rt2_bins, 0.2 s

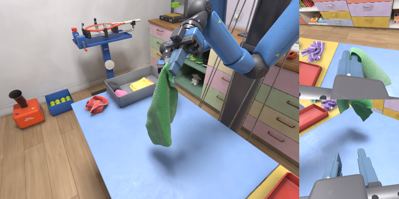R 425 -99 195, 54 75 -38, 81 -59 -1, 32. L 576 95 392, 78 38 -50, 18 -90 -41, 2. Base. Camera 850 402 607, -42 -66 -62, -83 56 -3

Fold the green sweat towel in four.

0 128 128 128 128 128 128 169 128 128 128 128 128 128 255 128 128 128
